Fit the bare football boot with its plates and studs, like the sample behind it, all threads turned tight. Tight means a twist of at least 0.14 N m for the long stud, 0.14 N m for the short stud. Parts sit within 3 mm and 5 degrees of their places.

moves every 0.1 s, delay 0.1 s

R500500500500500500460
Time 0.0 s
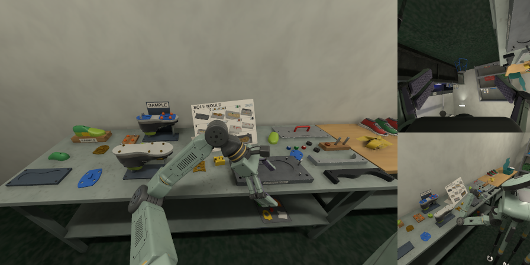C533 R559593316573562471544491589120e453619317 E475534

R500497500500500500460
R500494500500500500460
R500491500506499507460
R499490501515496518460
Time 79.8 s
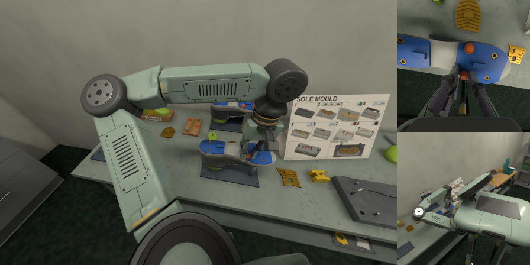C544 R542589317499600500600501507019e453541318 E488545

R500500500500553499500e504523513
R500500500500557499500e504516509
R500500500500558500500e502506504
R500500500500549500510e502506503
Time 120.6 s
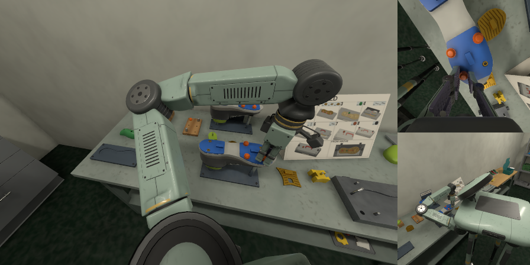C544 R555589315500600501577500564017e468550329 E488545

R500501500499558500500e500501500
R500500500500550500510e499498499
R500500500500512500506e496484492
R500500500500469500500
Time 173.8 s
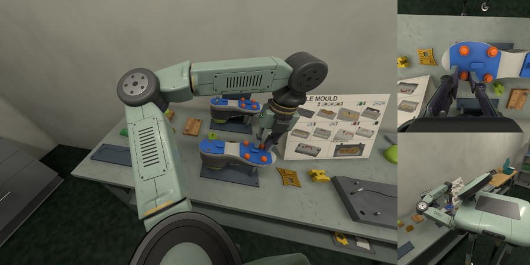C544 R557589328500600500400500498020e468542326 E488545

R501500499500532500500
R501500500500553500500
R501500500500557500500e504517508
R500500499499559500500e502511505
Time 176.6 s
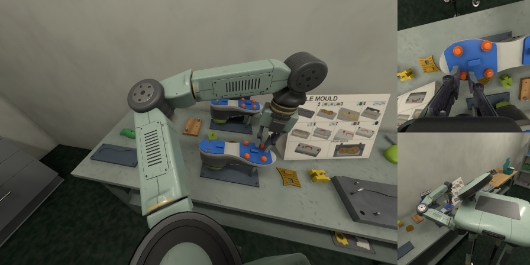C544 R557589328500600500412500547017e469549329 E488545

R500500500500553500500e499498499
R500500500500535500500
hold
hold
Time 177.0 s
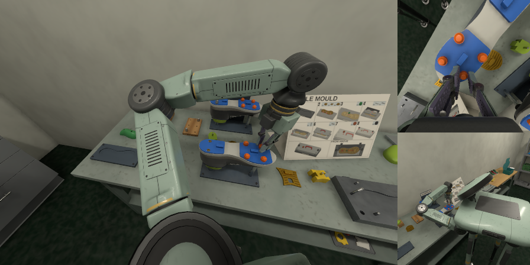C544 R557589328500600500456500590017e469550329 E488545

hold
R500500499500477500510
R500500499500454500506
R500500500500443500500
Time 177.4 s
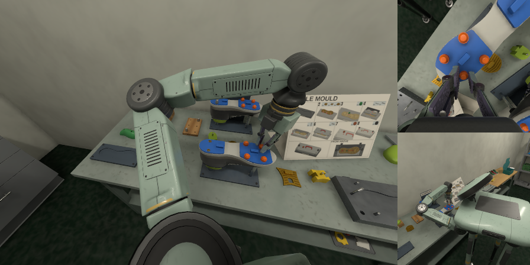C544 R557589328500600500437500578021e469548329 E488545

R500499500500443500500e498486493
R500500500500443500500e499495497
R500500500500450500477e500504502
R500500500500489500500
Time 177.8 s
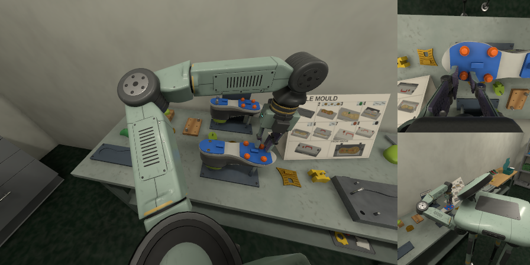C544 R557589328500600500400500499020e468542326 E488545

R501500500500532500500
R501500500500553500500e506525512
R501500500500558499500e504518508
R501500500500559499500e502509504
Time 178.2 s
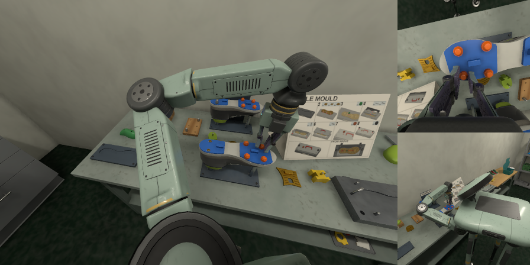C544 R557589328500600500417500556017e470549329 E488545

R501500500500550500510e499495498
R501500500500513500505
R500500500500469500500
R499500500500447500500
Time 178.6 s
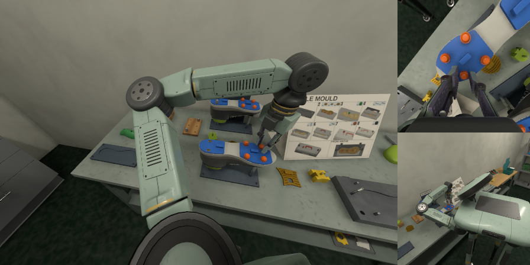C544 R557589328500600500429500571027e469545327 E488545

R500499500500443499500e497487493
R500500500500444499500e499500499
R500500500500450500473e500503501
R500500500500489500500
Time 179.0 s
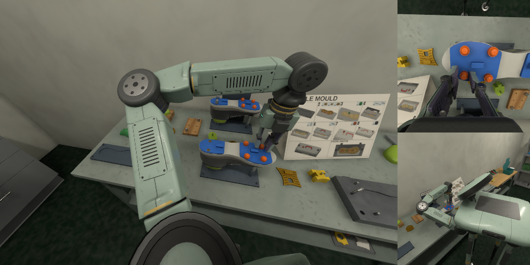C544 R557589328500600500400500507020e468541325 E488545

R501499499500531500500
R501499499500553500500
R500499499500557500500e504516508
R500499499499559500500e502511505
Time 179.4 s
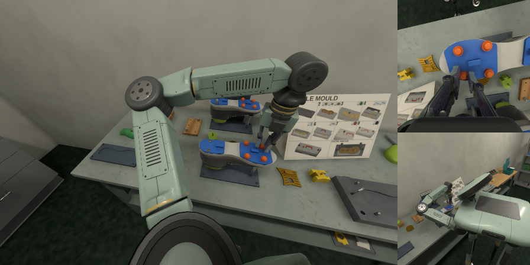C544 R557589328500600500417500555017e469548329 E488545

R500499499499551500510e501504502
R500499499500511500506
R500499500500470500500
R500500500500448500500
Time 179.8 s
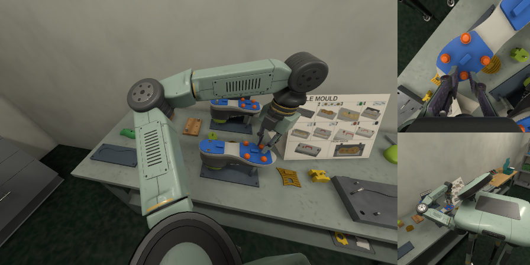C544 R557589328500600500430500571023e469546328 E488545

R500500500500443500500e496483491
R500500500500443500500e498491495
R500500501500451500477e500504502
R500500501500490500500e502517509
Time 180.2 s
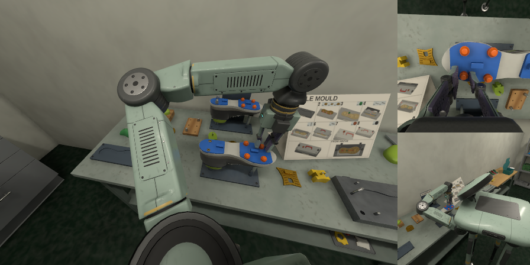C544 R557589328500600500400500507022e468541325 E488545

R500500500500531499500
R501500500500553499500
R501500500500557500500e503511505
R500500500500558500500e502504502
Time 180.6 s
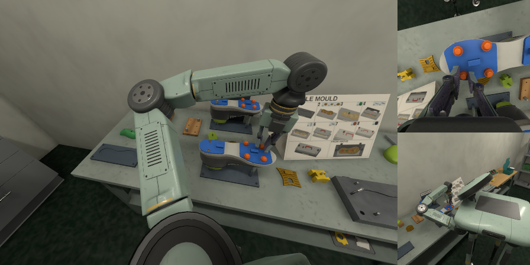C544 R557589328500600500412500548017e469549329 E488545

R500500500500549500510e499496498
R500500499500511500506
R500500499500469500500
R500500500500448500500
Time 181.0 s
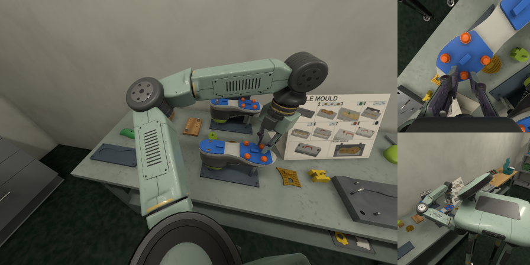C544 R557589328500600500436500577023e469548328 E488545

R500500500500444500500e497488494
R500500501500443500500e499496498
R500500500500450500477e500502501
R500500500500482500500
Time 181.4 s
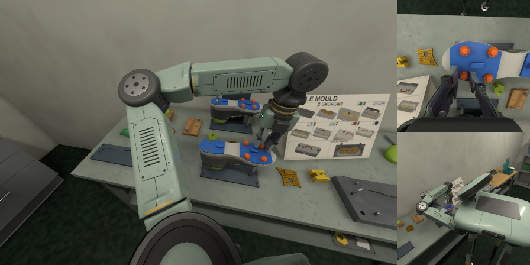C544 R557589328500600500400500499020e468542326 E488545

R500500500500517499500
R501500500500536500500e504520510
R501500500500540500500
R501500500499540500500
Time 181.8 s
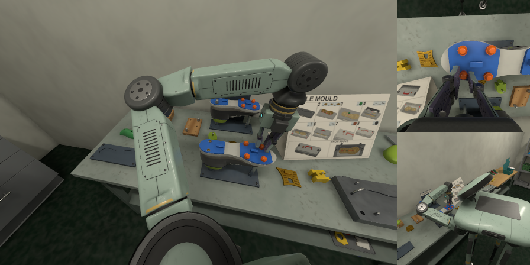C544 R557589328500600500404500528017e469547328 E488545

R500500500500538500500e500502501
R500500500500526500500e498493497
R500500499500511500500
R501500500500505500500
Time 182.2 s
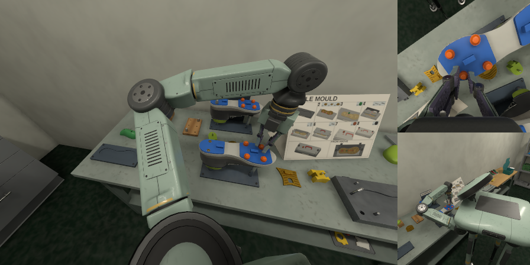C544 R557589328500600500425500566017e469548329 E488545

hold
R501500500500503499500
R501500500500503499500
R500500500500504500500
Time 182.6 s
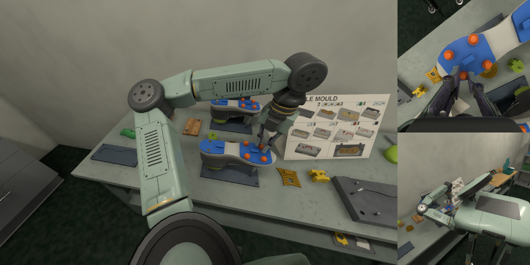C544 R557589328500600500428500569017e469549329 E488545

R501500500500504500500
hold
hold
R500500499500501499510
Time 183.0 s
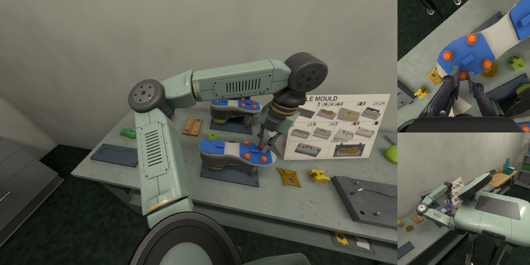C544 R557589328500600500430500571017e470549329 E488545

R500500500500501499507
R500500500
hold
R500497500
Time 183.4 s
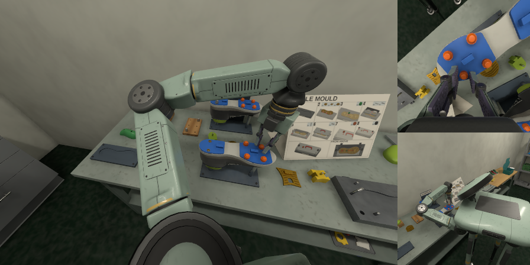C544 R557589328500600500431500572024e469550329 E488545

R500485500
R499472500
R491466502500499501500
R483470505
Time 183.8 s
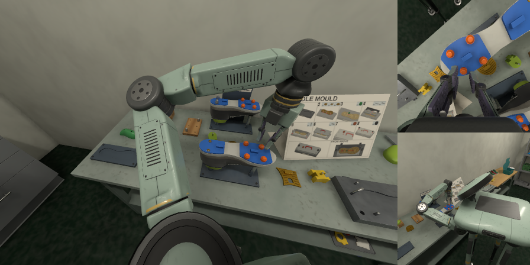C544 R556579328500600500430500572024e469545328 E488545

R477491507500499500500
R475512508500498500500
R479518506e477508493
R486514504e482495489
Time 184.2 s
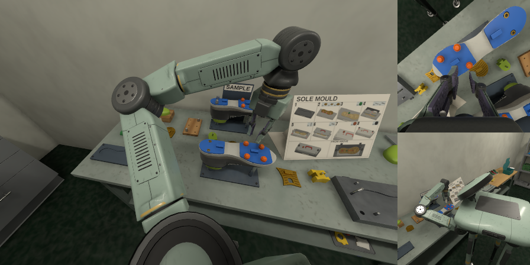C544 R546580331500600500429500570024e460546324 E488545

R493508502e489493492
R496504501
R499508501
R500514500
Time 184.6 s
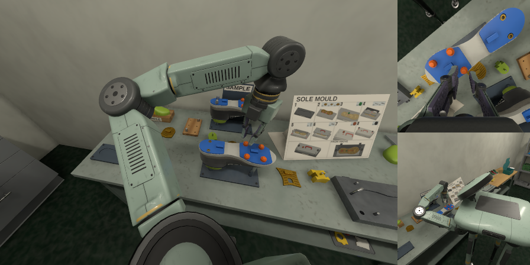C544 R544583331500600500429500570024e457545322 E488545

R500515500
R500513500
R500508500
R500505500
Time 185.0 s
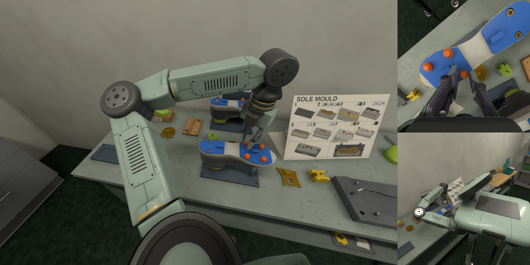C544 R544589331500600500429500570024e457548323 E488545

hold
hold
R500500500500500500476
hold
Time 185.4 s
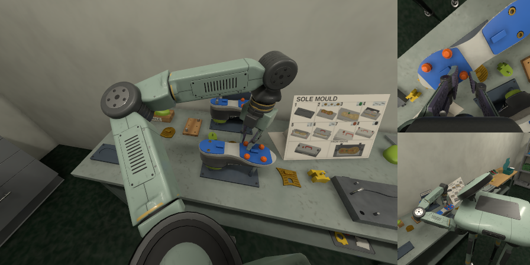C544 R544590331500600500429500570024e456548323 E488545

hold
hold
hold
hold
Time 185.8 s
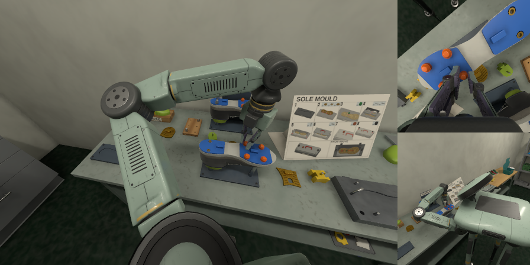C544 R544590331500600500429500570017e456548323 E488545

R500499500500503500500
R500499500500521500500
R500499500500540500500e501505502
R500499500500550500500e500503501
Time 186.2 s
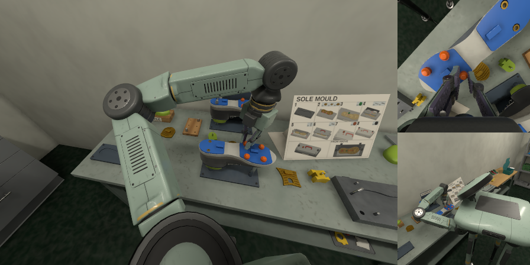C544 R544589331500600500452500588017e457549324 E488545

R500500500500549500500e499497498
R500500500500536500500
R500500500500518500500
R500500500500508500500
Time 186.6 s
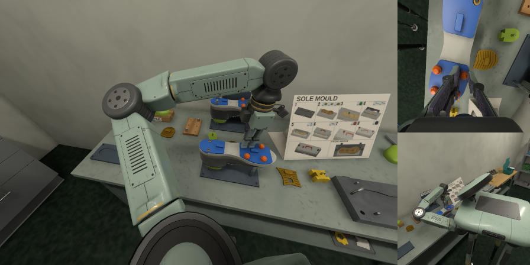C544 R544589331500600500500500600017e457549324 E488545

R500500500500505500500
hold
hold
R500500500500501500510
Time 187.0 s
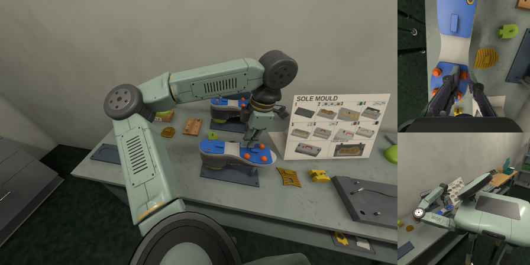C544 R544589332500600500504500600017e457550324 E488545

R500500500500501500507
hold
hold
R500497500
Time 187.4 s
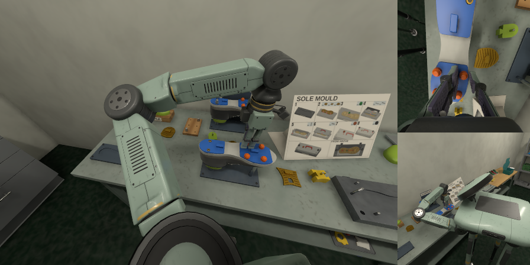C544 R544589331500600500505500600024e457550324 E488545

R499481501
R496466504500500500506
R483469516504501498500
R469483530509502496500e471501483
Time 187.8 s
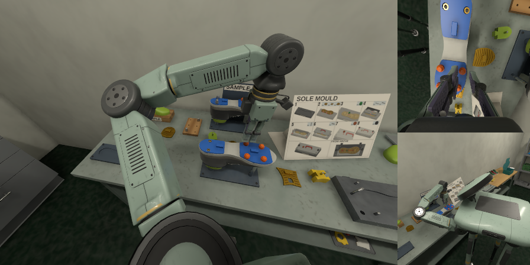C544 R543580333500600501505499600026e457547323 E488545

R461498538511503496500e460500474
R460509539512504498500e460504473
R460513539514505500500
R460515538513504501500
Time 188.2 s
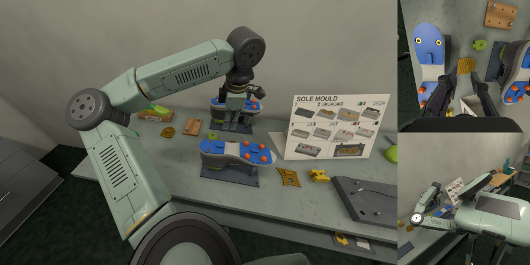C544 R524581351505598520510480597030e440549312 E488545

R461515538510504502500
R461517538507504503500
R461520537504504504500
R461522537502503505500
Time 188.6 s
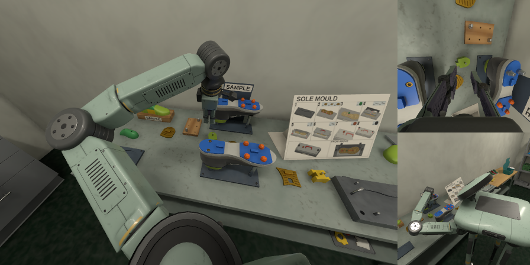C544 R507588366503595530517470594030e431557306 E488545

R463525535498503505500
R465530532494504504500
R469535529491504503500
R471540527489504502500
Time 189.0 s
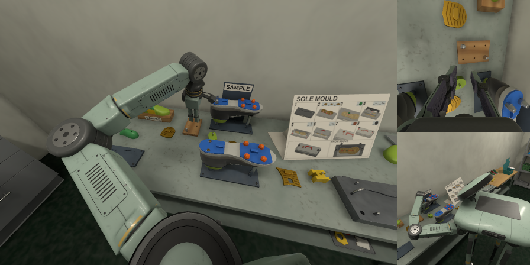C544 R494598378500597524523477594030e429562305 E488545

R475541524487504501500
R479541520487504500500
R486535513489503500500
R494526505492502500500
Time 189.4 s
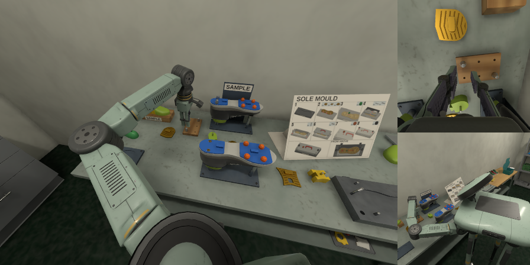C544 R483615388500600506529494596030e432569310 E488545

R499514501496501500500
R501506500
hold
R500500500500500500500
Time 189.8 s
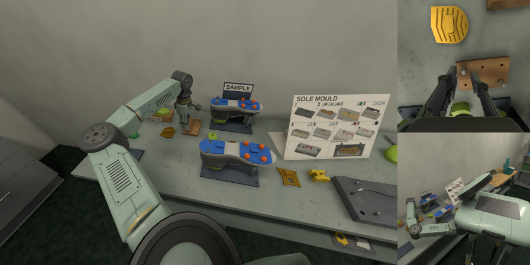C544 R483621388500600500530500595030e434572313 E488545

hold
hold
R500508500e501506502
R500516500e500510501
R500518500e499511500
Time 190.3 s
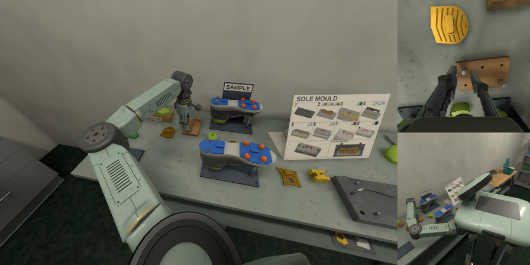C544 R482621389500600500530500595030e434573313 E488545

R500512500500500501500e499507499
R500507499
R500505499
hold
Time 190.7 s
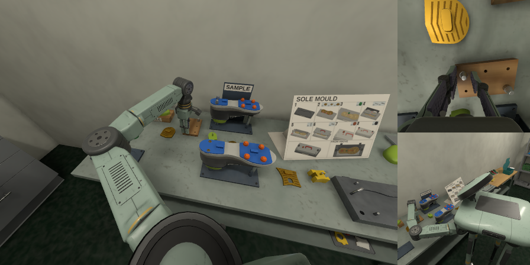C544 R483627388500600500530500595030e434576313 E488545

hold
R500500500500500500470
hold
hold
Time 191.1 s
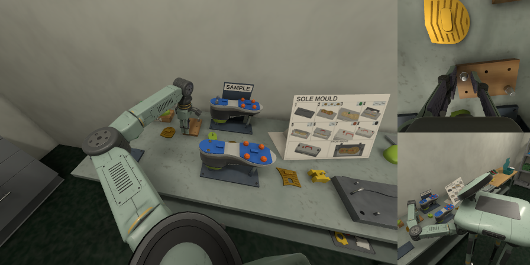C544 R482628388499600500530500595029e434577313 E488545

hold
hold
hold
hold
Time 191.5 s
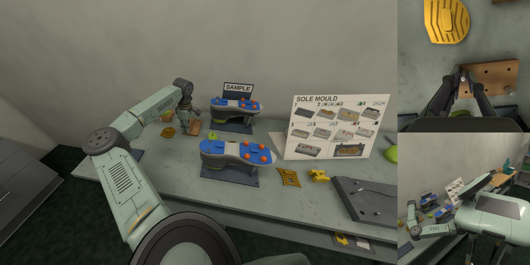C544 R483628388499600500530500595017e434577313 E488545

hold
hold
hold
R500482500
R501464497
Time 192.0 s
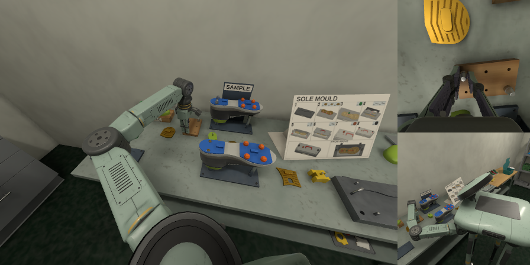C544 R483625388499600500530500595017e434575313 E488545

R503456486505500500500
R505458473511499501500
R507463464513499501500
R508466460512499500500
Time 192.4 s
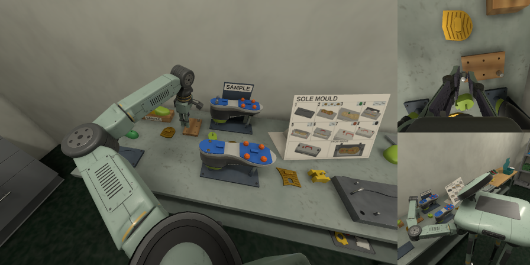C544 R485608379498599513529488595017e428567304 E488545

R509468458511499500500e480492471
R509469458510499500500e484492474
R510469457504499499500e489478475
R512469457497499498500e496464478
